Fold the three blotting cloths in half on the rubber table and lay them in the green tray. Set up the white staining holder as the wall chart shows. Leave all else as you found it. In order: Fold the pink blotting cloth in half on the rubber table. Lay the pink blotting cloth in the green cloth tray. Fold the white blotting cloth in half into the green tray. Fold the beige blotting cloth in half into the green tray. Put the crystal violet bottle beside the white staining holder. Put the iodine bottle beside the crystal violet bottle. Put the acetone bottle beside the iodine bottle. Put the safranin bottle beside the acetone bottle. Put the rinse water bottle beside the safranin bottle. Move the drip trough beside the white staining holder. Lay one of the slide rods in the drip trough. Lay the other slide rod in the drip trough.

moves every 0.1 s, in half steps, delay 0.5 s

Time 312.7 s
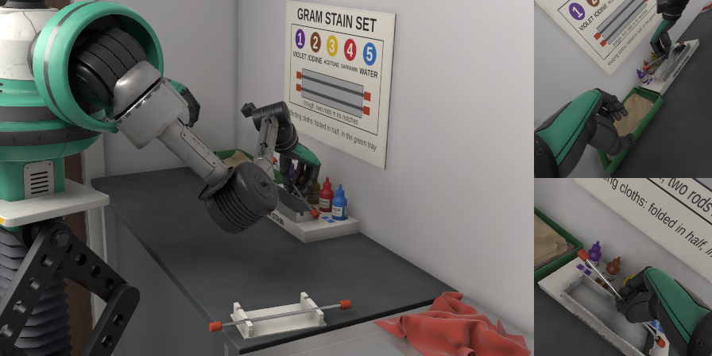C518 R515631621488598513579502561000t515543623i521553625m504550624r487549621l472550610e490597516 L446603674525597500403525498034t515477624i521428625m504428625r487428622l473426609e345595635

hold
hold
R498498500
R498498502
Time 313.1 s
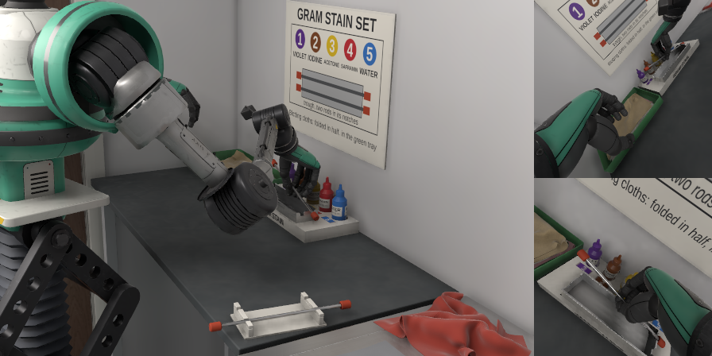C518 R515632622488598513579502561000t515543623i521553625m504550624r487549621l472550610e490598516 L446603674525597500403525498034t515477624i521428625m504428625r487428622l473426609e345595635

hold
Rt501505498i499496499
R500500500t500502500i500499500
Rt500499500i500501500m500501500r500501500l500501500
Rt500499500m500502500r500502500l500502500
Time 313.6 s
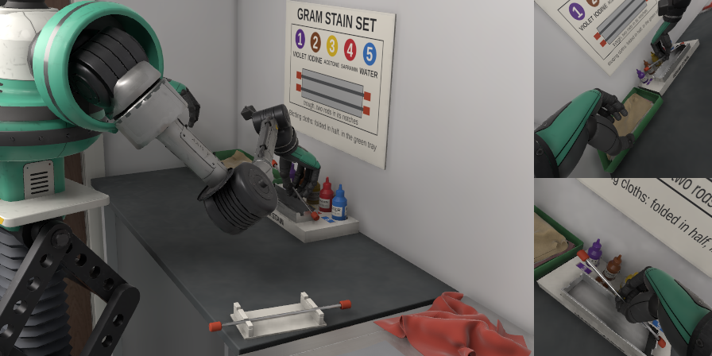C518 R515632622488598513579502561000t515543623i521553625m504550624r487549621l472550610e490598516 L446603674525597500403525498034t515477624i521428625m504428625r487428622l473426609e345595635

Rt500498500i500502500m500503500r500503500l500503500
Rt500497500i500502500m500503500r500503500l500503500
Rt500495500i500505500m500507501r500505500l500505500
Rt500494500i500505500m500507501r499511501l500511500
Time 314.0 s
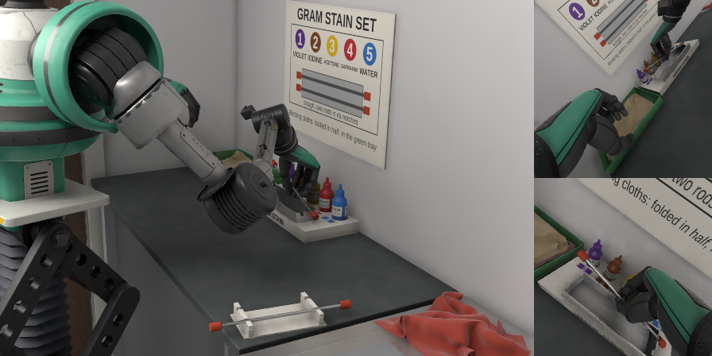C518 R515632622488598513579502561000t515543623i521554625m504550624r487549621l472550610e490598517 L446603674525597500403525498034t515477624i521428625m504428625r487428622l473426609e345595635

Rt500495501m500508502r500512501l500509500
Rt500496501m500507502r500511502l500506500
Rr501504501
Rm500506502r500498500
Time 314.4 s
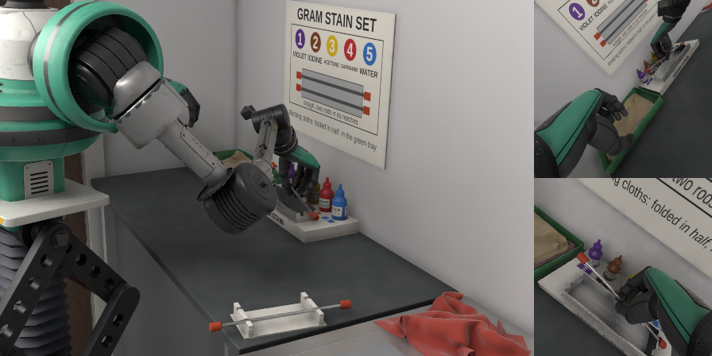C518 R515632622488598513579502561000t515540623i521556625m504553624r488552620l472553609e490598517 L446603674525597500403525498034t515477624i521428625m504428625r487428622l473426609e345595635

Rm500506502
Rm500506503
Rm500506503r500499500
hold
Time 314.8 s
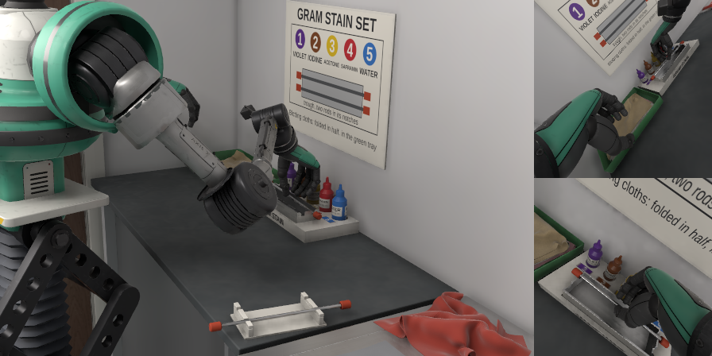C518 R514631622488598513579502561011t515534624i521561625m504559624r487565622l472563610e490598517 L446603674525597500403525498034t515477624i521428625m504428625r487428622l473426609e345595635

hold
R500494500
R498486498
R498480498m500502501
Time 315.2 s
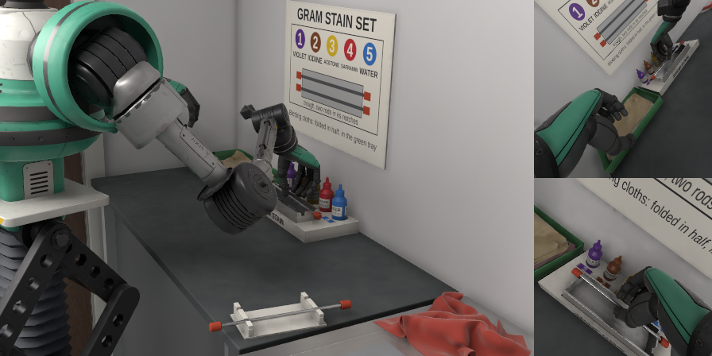C518 R515631622488598513579501561013t515533624i521561625m504561625r487562621l472563610e490598517 L446603673525597500403525498034t515477624i521428625m504428625r487428622l473426609e345595635

R498480498m500497499
R498486500m500496498
hold
R500498500
Rm500499500
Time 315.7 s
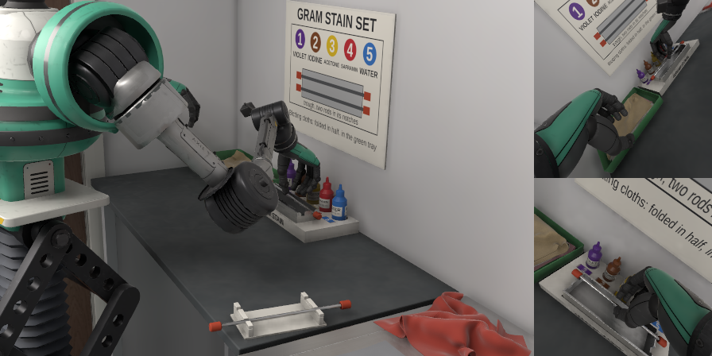C518 R514630622488598513579502561015t515533624i521561625m504565627r487562621l472563610e490597517 L446603674525597500403525498034t515477624i521428625m504428625r487428622l473426609e345595635

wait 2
R508502475497500496500t500499500i500501500m500501500r500501500l500501500
R519504449493500495500t500497500i500503500m500503500r500502500l500503500
R525506434491500493500r500502500
R525506434491500493500t500497500m500502500r500502500l500503500
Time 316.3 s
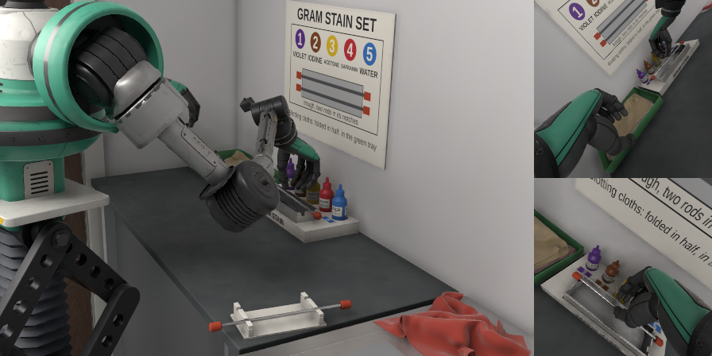C518 R514627622488598513579502561013t515533624i521561625m504561625r487562621l472563610e491597517 L446603674525597500403525498034t515477624i521428625m504428625r487428622l473426609e345595635

R525504436491500493500i500502500m500502500r500502500
R523504438491500495500t500498500i500502500m500502500r500503500l500502500
R523506438491500495500i500502500m500502500e512480444
R525506436493500493500t500497500i500503500m500502500r500503500l500502500
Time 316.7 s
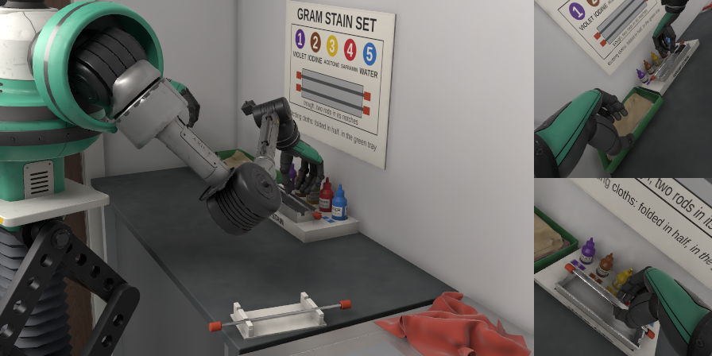C518 R517628615490599510579501561016t515531624i521563625m504563625r487563621l472565610e491597513 L446603674525597500403525498034t515477624i521428625m504428625r487428622l473426609e345595635

R525506436491500493500i500502500m500502500
R524506440491498495500r500501500
R518514457
R509522476498500498500
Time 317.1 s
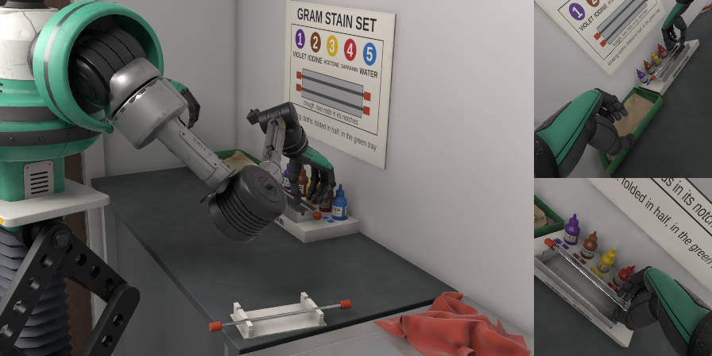C518 R523629600495600504579501561022t515528624i521565625m504565625r487566621l472568610e494593499 L446603674525597500403525498034t515477624i521428625m504428625r487428622l473426609e345595635

R503522492
R500516500
R499512504
R499512504
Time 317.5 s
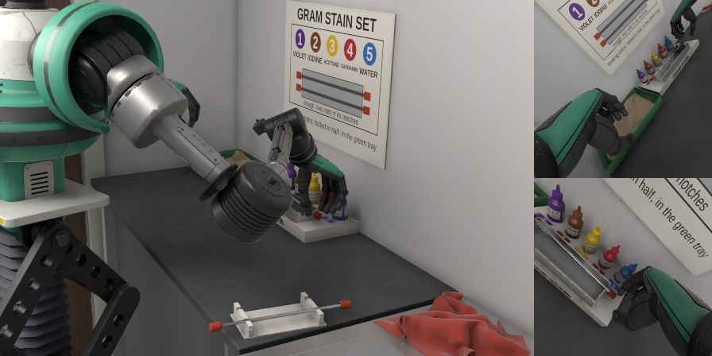C518 R527630588499600499579501562026t515526624i521567625m504567625r487568621l472569610e495590491 L446603673525597500403525498034t515477624i521428625m504428625r487428622l473426609e345595635

hold
hold
hold
R498500500
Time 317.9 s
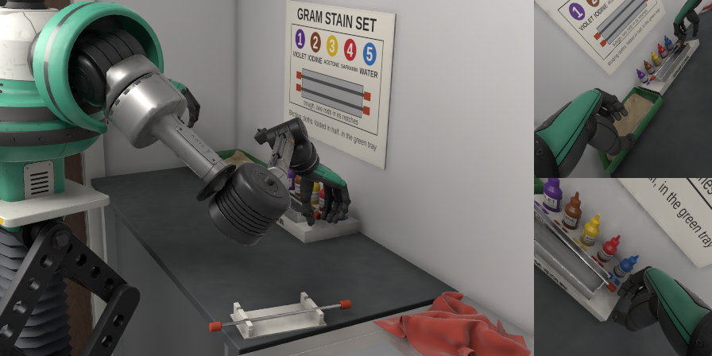C518 R528635587499600498579501562026t515526624i521567625m504567625r487568621l472569610e494590488 L446603674525597500403525498034t515477624i521428625m504428625r487428622l473426609e345595635

R498500502
R497500505
R499498504
R497498505
R497500505
R497500507
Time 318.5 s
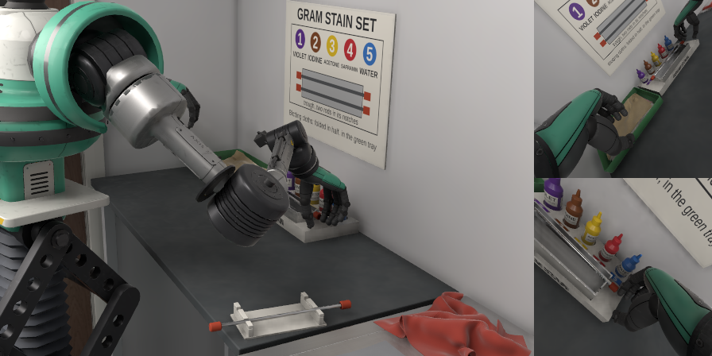C518 R528636587499600498579501562026t515526624i521567625m504567625r487568621l472569610e494590489 L446603674525597500403525498034t515477624i521428625m504428625r487428622l473426609e345595635

hold
hold
hold
R503496493
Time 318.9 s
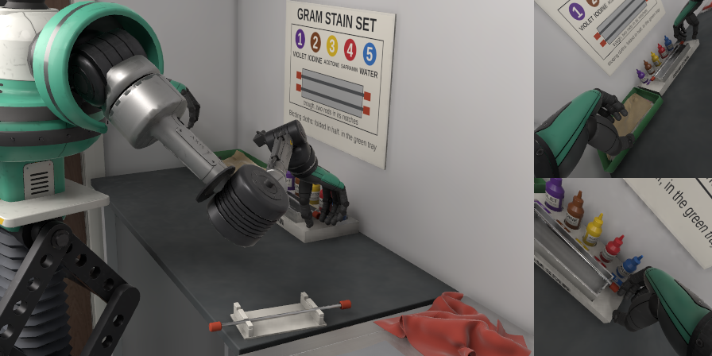C518 R527636588499600498579501561026t515526624i521567625m504567625r487568621l472569610e494591489 L446603674525597500403525498034t515477624i521428625m504428625r487428622l473426609e345595635

R504490487
R505476479
R503466477
R502474484
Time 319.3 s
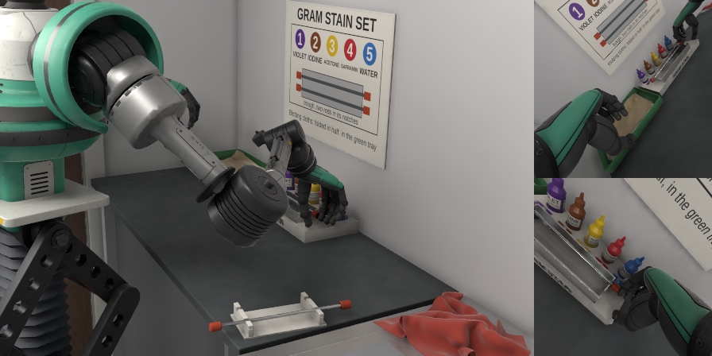C518 R527636589499600498579501561026t515526624i521567625m504567625r487568621l472569610e494591490 L446603674525597500403525498034t515477624i521428625m504428625r487428622l473426609e345595635

hold
hold
R500500500
R499498496500498500500
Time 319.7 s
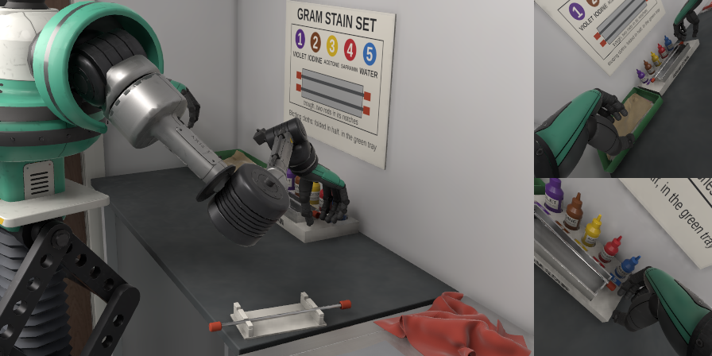C518 R528633587500600499579501561026t515526624i521567625m504567625r487568621l472569610e494589488 L446603674525597500403525498034t515477624i521428625m504428625r487428622l473426609e345595635

R501494480500488500500
R502488461498478502500
R503484451498472502500
R501484451498470502500
R501486451498470502500
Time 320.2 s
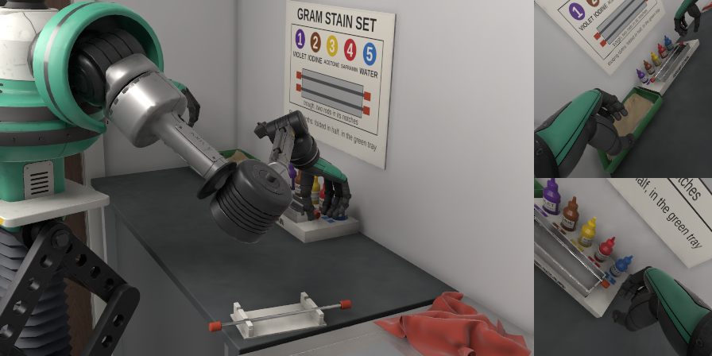C518 R528630584499600498579501562026t515526624i521567625m504567625r487568621l472569610e495587486 L446603674525597500403525498034t515477624i521428625m504428625r487428622l473426609e345595635

R501484451498470502500
R501484451498470502500
R501486451498472502500
R498492448498474502500
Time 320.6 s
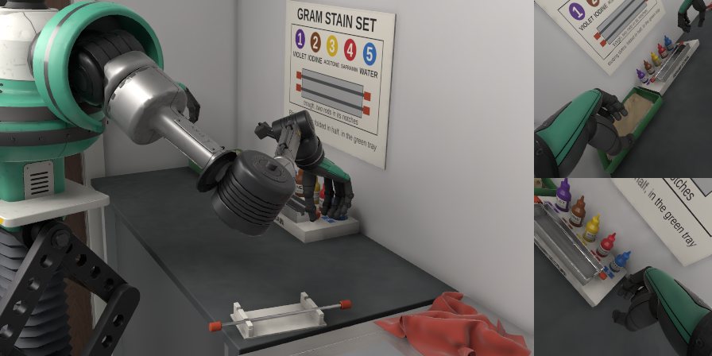C518 R528628578499600498570503571026t515526624i521567625m504567625r487568621l472569610e496581478 L446603674525597500403525498034t515477624i521428625m504428625r487428622l473426609e345595635

R494498444498476502500e510332497
R492500443498478502500
R495500440498480500500
R497500440498480500500
